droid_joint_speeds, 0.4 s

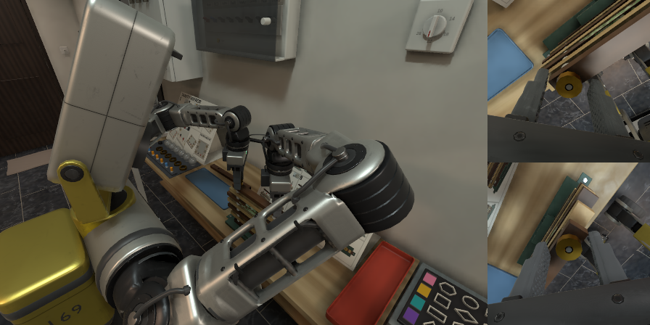R joints 131 25 -121 104 -56 73 -74, 408 -90 978, 1 0 -100, -68 -73 -1, 44. L joints 101 27 -84 102 -78 99 -153, 405 70 978, 0 0 -100, -75 -66 0, 44. Torso joints 330. Base. Camera 22 -416 1425, 55 66 -52, 76 -65 -1

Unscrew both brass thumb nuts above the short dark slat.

[-0.01, 0.00, 0.00, -0.01, 0.01, 0.00, -0.01, 1.00, -0.01, 0.01, 0.01, 0.00, 0.00, -0.01, -0.01, 1.00, 0.000, 0.000, 0.000, 0.000]
